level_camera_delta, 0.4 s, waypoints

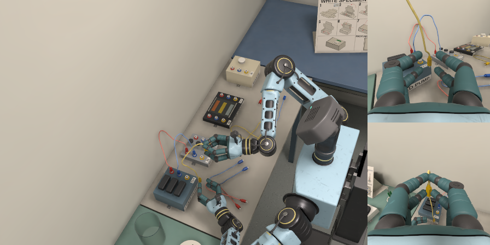R -76 1222 865, -99 9 13, 13 0 99, 0, tips 19 -6 131, 19 6 131, -19 10 130, -19 -11 130. L -112 1490 859, -46 -4 89, 89 6 46, 24, tips 19 20 131, 19 -20 131, -19 -20 131, -19 20 131. Base. Camera 1615, -10 77 63, 99 13 0

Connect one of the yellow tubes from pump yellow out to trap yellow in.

R500500500t499533475i500456460m500457464r500542465 L497500507499503498506t500503500i500497500m500497500r500503500
